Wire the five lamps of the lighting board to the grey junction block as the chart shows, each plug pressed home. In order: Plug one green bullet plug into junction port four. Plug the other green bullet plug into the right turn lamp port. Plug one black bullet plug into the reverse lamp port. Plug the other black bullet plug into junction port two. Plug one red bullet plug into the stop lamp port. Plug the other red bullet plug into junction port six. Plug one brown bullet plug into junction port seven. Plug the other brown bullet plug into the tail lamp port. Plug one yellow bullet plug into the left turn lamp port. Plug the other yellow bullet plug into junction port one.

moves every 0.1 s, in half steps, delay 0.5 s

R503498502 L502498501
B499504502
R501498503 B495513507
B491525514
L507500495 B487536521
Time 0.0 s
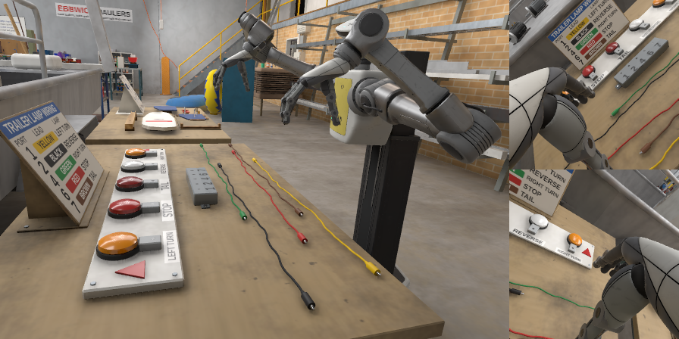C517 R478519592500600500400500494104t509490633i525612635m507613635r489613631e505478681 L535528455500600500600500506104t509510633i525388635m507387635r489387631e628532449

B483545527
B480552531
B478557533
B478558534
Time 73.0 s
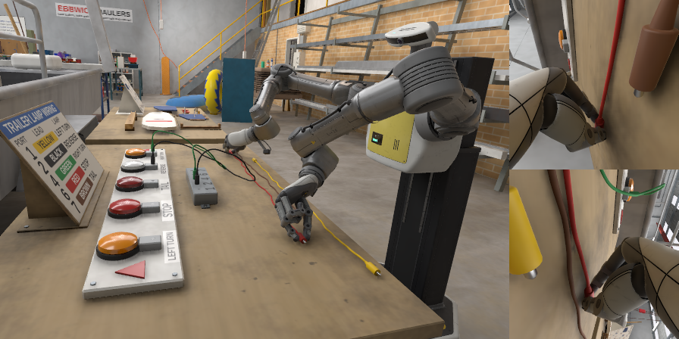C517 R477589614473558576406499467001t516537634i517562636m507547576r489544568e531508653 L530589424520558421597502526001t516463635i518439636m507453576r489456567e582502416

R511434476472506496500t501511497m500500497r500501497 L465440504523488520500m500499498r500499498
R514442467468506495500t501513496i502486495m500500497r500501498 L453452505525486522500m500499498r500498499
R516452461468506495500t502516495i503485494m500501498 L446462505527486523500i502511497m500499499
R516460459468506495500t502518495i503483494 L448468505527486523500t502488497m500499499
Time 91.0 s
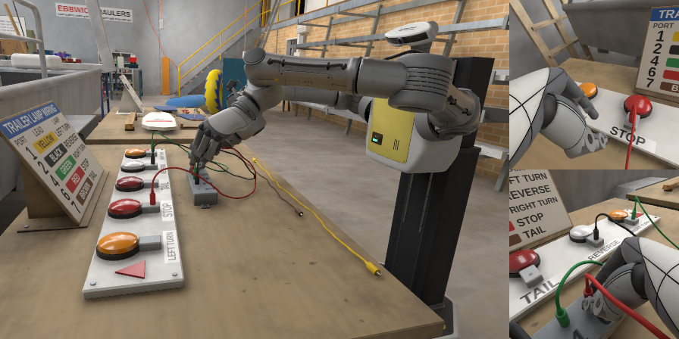C517 R456578508458581458428499569002t516537635i518560637m507549568r489546561e513519593 L470553445458589516548507588013t515470634i516429636m507453580r489457571e580502417

R521428521504498499500i500499500m500500502 L539504516482510484500
R521420535511494497500m500500502 L535504515482508482500
R520430558521490494500t500501500m500500502 L535504515482508482500
R517452582527488493500m500500502 L533504514482510484500
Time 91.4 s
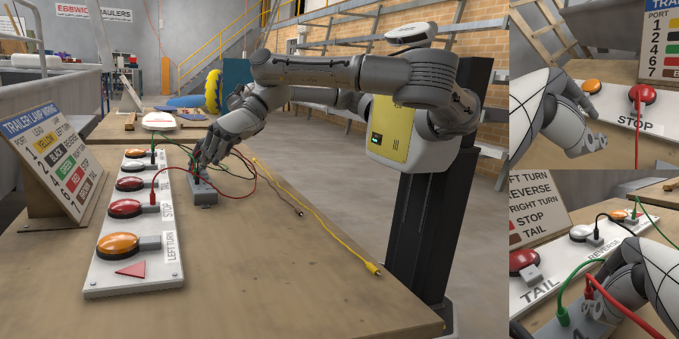C517 R457577508459581458428499569012t515531634i517571636m507547575r489544571e513518595 L478555447467594509554511584013t515470634i516429636m507453580r489457571e582499416

R514474598529486492500 L533504514482510484500
R513492602532484491500 L532506512482510482500
R512500600534482491500 L531506514482510482500
R511502597534482491500 L532504512482510484500
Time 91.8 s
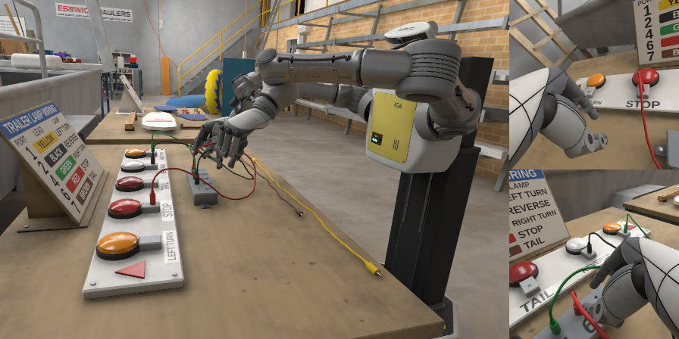C517 R461562515461583462426496567013t515530634i517571636m507547578r489544571e515507603 L487556449478598497561515578013t515470634i516429636m507453580r489457571e582496418

R512502591534484489500 L532504512482510484500
R512502587534484491500 L532504512482508484500
R510502584534484491500 L531506514482508484500
R510502584534484491500 L530506511482510482500
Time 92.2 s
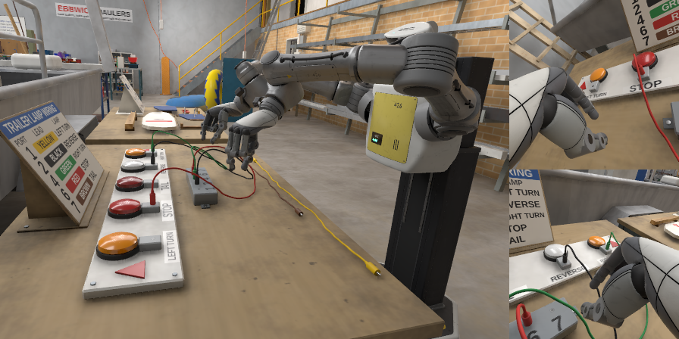C517 R464558536469592478418486556012t515531634i517571636m507547580r489544571e518500619 L494558451490598485569518571013t515470634i516429636m507453580r489457571e581493420

R511504583534484491500 L530506511482510482500
R511504581534484491500 L532506512482510484500
R512504579534484491500 L532508512484510485500
R512502579534484491500 L533508510484508485500
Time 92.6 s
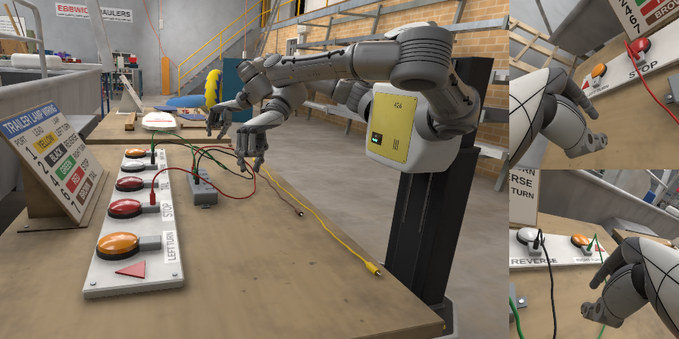C517 R467559554475597495412480542012t515531634i517571636m507547580r489544571e522497629 L500559453498597474575519564013t515470634i516429636m507453580r489457571e580491422

R511502581534484491500 L532510512482508484500
R511504583531484493500 L532510512482510484500
R513504583531484493500 L534512510482510484500
R515504584534484491500 L534514510482508484500
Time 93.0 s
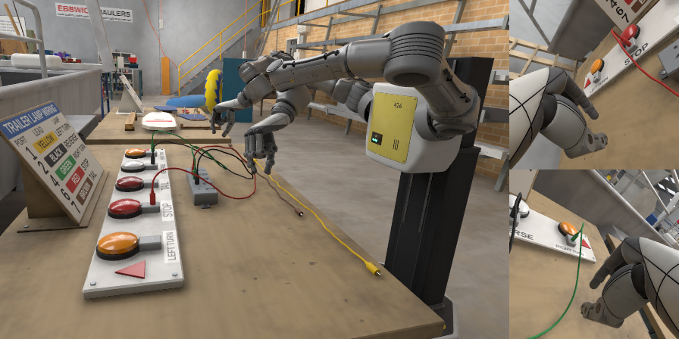C517 R469560576481596520405477523012t515531634i517571636m507547580r489544571e529493642 L508561455508591459582517554013t515470634i516429636m507453580r489457571e577489425

R514506586534484491500 L534516512482508482500e479494529
R513512588533484493500 L534520512482510482500e478484537
R514520592533484493500 L534522512482510484500e479478544
R514528594531484493500 L534526510484510485500e477480549
